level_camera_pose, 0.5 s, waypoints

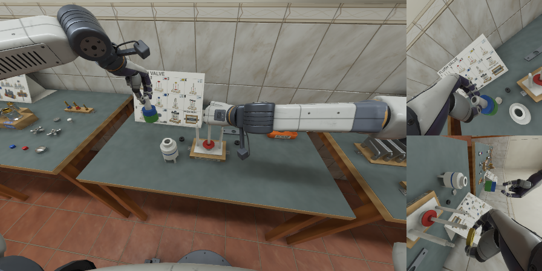R 48 328 423, 10 60 79, -99 -2 14, 25, tips 14 18 124, 15 73 126, 6 44 67, -10 42 60, -22 41 54. L -207 244 437, 0 100 0, -13 0 -99, 17, tips 15 -29 124, 24 -62 125, 6 -61 125, -10 -43 56, -22 -42 51. Base. Head 3 45. Camera 541, 0 70 71, 100 0 0
R512582356510560579401498514025t500500500i500500500m500500500r500500500l500500500 L448561359500600500487500401017t500500500i500500500m500500500r500500500l500500500 B500500500 E500500

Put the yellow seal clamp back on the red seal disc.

R506583357510560579401498514010t500504499i500495499m500500499l501500499 L449561359500600500487500401002t502492498i499506498m500503499r500500501 E499500
